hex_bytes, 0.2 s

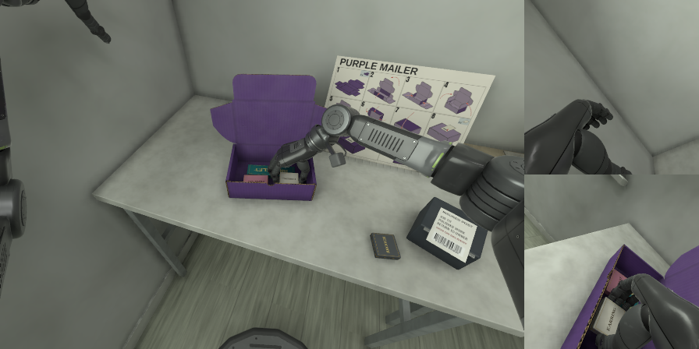R 74 497 422, 0 100 0, -100 0 5, 49, tips 14 12 124, 21 76 125, 4 76 125, -13 76 122, -28 73 109. L -299 113 525, 9 77 63, -11 64 -76, 84, tips 15 3 125, 21 -96 125, 4 -96 125, -13 -96 122, -27 -95 107. Base. Head 3 44. Camera 544, 0 75 67, 100 0 0

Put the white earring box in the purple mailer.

7FE7F98BD800800800A3D8008008008008008008008008008008008008008008008008008008008008001F2800800800800800800800800800800800800800800800800800800800800
